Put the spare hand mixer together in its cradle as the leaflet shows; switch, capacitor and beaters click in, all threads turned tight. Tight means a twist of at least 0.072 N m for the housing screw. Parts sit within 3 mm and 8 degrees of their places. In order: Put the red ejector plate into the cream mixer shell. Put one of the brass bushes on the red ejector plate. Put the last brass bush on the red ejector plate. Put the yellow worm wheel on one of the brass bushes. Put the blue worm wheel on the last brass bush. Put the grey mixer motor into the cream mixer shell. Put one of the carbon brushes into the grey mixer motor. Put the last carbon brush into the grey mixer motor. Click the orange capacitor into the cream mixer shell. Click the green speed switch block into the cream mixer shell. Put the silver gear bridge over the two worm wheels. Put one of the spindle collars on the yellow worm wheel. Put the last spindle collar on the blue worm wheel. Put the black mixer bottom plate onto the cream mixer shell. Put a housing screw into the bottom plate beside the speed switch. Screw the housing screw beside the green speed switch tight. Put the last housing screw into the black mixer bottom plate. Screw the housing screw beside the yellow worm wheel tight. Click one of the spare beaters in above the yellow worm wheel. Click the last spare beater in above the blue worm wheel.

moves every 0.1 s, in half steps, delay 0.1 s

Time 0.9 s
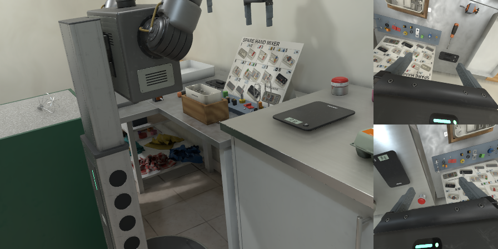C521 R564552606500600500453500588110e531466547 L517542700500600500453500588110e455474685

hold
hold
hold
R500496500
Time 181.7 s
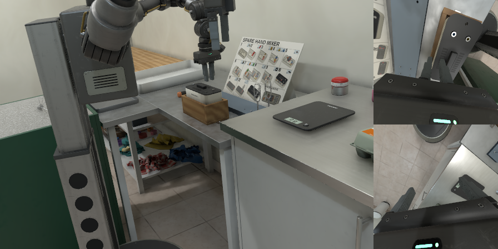C521 R521551510500600500530500595110e494469453 L516610643499600500419500441018e486518692

L554514467500410500500e541502457
L555514465500410500500e543492448
L555516465502410499500e541496448
L553518465501410497500
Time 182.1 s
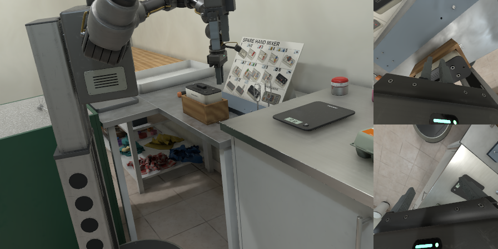C521 R521551510500600500530500595110e494469453 L527613636499600500470500405018e495519683

L554522467501408497500
L554524467499408498500
L554526467500408500500
L553526465500410500500
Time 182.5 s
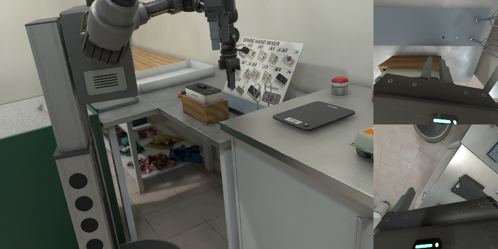C521 R521551510500600500530500595110e494469453 L538618629500600500534500406018e503524674

L555528465500410500500e531522448
L553528465501410497500e529516445
L550528469501416497500e526522446
L541526474500432500500
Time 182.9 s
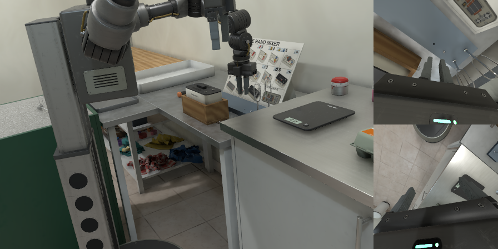C521 R521551510500600500530500595110e494469453 L549624622500600500584500445018e509529663

L528522484500452500500
L512508493499476498500
L501502497
hold
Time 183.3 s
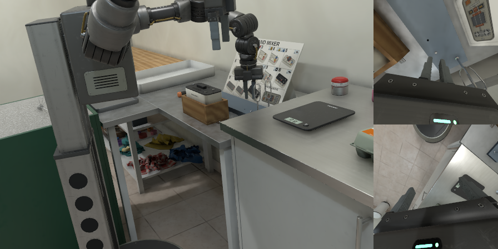C521 R522551510500600500530500595110e494469453 L554627619500600500596500472018e512534656

hold
L502522499
L502542499501502502500
L500552500
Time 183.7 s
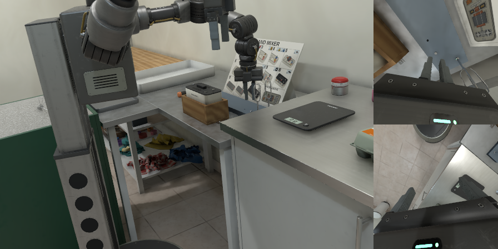C521 R521551510500600500530500595110e494469453 L554630619500600500596500471018e512535656

L501548502
L500546500
L498540501
L498524501
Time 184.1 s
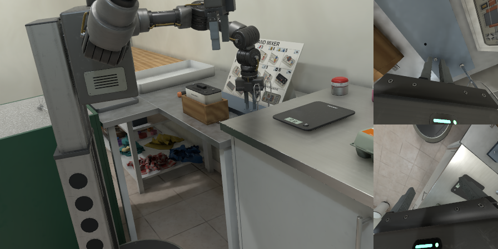C521 R521551510500600500530500595110e494469453 L554640619499600500596501470018e513542654

hold
hold
L500500500499500498482
hold
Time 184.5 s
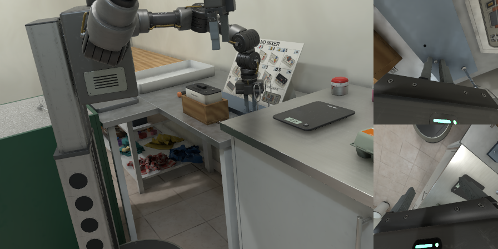C521 R521551510500600500530500595110e494469453 L554642619499600500596501470018e513545654

L500500500500500500500
hold
hold
hold
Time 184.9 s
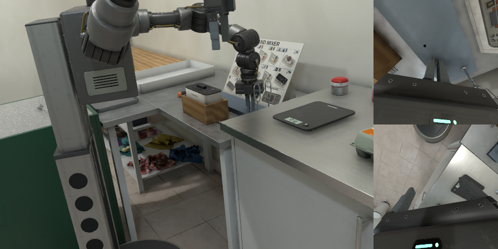C521 R521551510500600500530500595110e494469453 L554642619500600500596500470008e513545654

L500478500
L500456500
L500444500
L494446500500498500500
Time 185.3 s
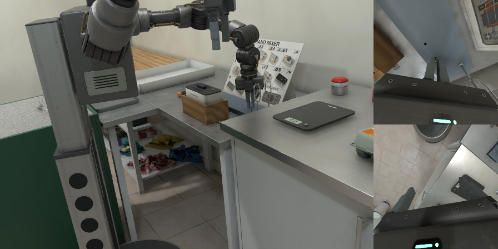C521 R521551510500600500530500595110e494469453 L554636619500600500596500470008e513542655

L474440500500486500500e491452525
L448432500500474500500e484436535
L428428499501466502500e479426539
L416430500501460502500e475428538
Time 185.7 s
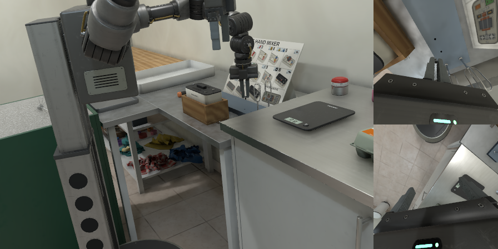C521 R522551510500600500530500595110e494469453 L547624619501600500598499482008e511532660

L410436498499456503500e472442542
L404446498499452503500e470440536
L402458497499450503500e472454533
L404472498501454502500e478472526
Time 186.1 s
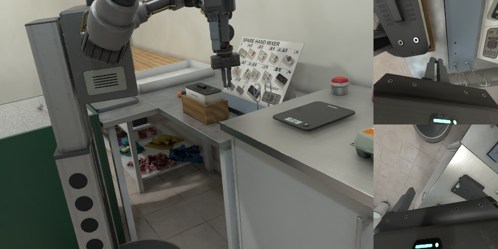C521 R521551510500600500530500595110e494469453 L529611619500600500599500514008e505519668

L428498499501466502500e490498517
L459520500501480502500
L482522499
hold
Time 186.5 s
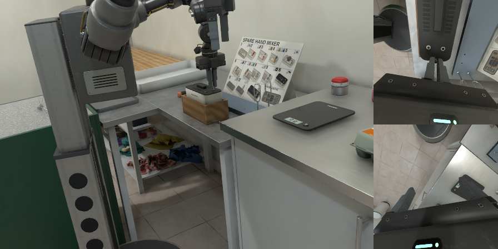C521 R521551510500600500530500595110e494469453 L516611619500600501594500534008e503517672

hold
L500500500
hold
L500500500497498499500
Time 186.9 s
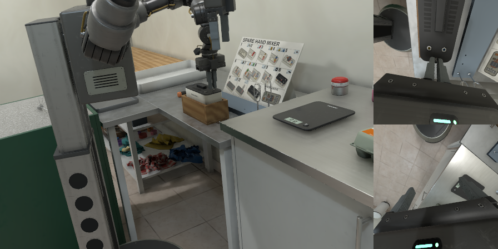C521 R521551510500600500530500595110e494469453 L516612619499600501594500534008e503518672

L500502500
L500506500
L500508500
L500510500
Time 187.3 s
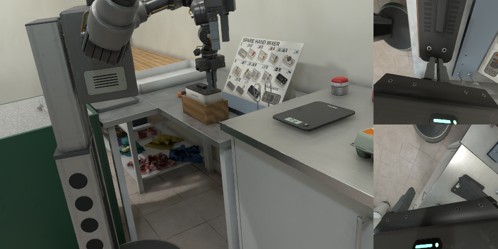C521 R521551510500600500530500595110e494469453 L516613619500600499594500535008e502518672

L500512500
L500512500
L500512500
L500508500
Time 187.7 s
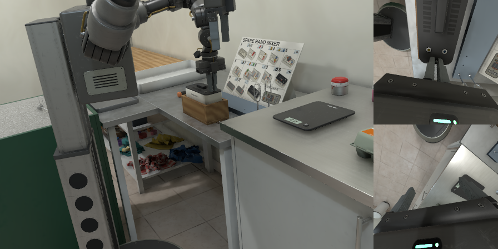C521 R521551510500600500530500595110e494469453 L516615619500600500594500535008e503520672

L500500500
hold
hold
hold
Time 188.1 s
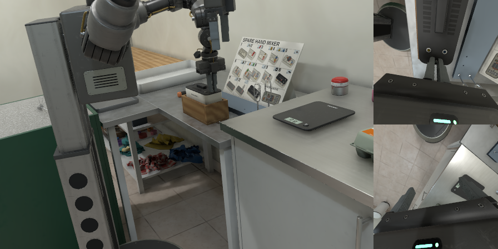C521 R521551510500600500530500595110e494469453 L516615619500600500594500535008e503520672

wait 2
L500500500500548500500
L500500500500594500500
L500500500499618498500e499494498
L500500500499620498500
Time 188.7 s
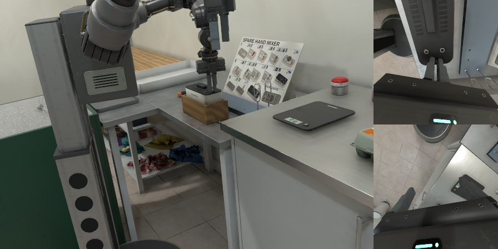C521 R521551510500600500530500595110e494469453 L516615619500600500600500504008e503520672

L500500500499622498500e500488494
L500500500500622500500
L500500500499622498500
L500500500499622498500
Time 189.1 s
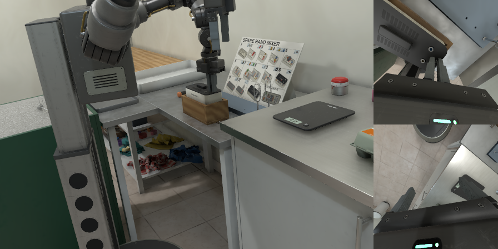C521 R521551510500600500530500595110e494469453 L516615619500600500569500428008e503518671

L500500500499622498500e500488494
L500500500499622498500
L500500500499622498500
L500500500500620500500
